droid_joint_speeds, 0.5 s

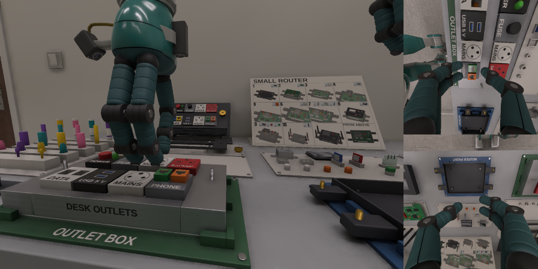R joints 127 85 -65 117 118 -104 -24, 414 -231 216, 0 0 -100, 0 100 0, 30, tips 0 -24 146, 12 23 147, -12 23 147. L joints 151 61 -108 129 -67 65 85, 371 87 88, 0 0 -100, 100 -5 0, 33, tips 0 28 148, 12 -23 146, -12 -22 146. Torso joints 358. Base. Camera 184 10 133, 98 11 -16, 11 -99 0

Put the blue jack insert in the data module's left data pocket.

[0.01, 0.00, 0.00, 0.00, 0.00, 0.00, 0.00, 0.76, 0.000, 0.000, 0.000, 0.000, 0.000, 0.000, 0.000, 0.000, 0.000, -0.21, 0.11, -0.06, -0.67, 0.03, 0.20, -0.76, 0.77, 0.000, -0.009, -0.004, 0.000, 0.000, 0.000, 0.000, 0.000, 0.000, -0.002, 0.000, 0.000, 0.000]
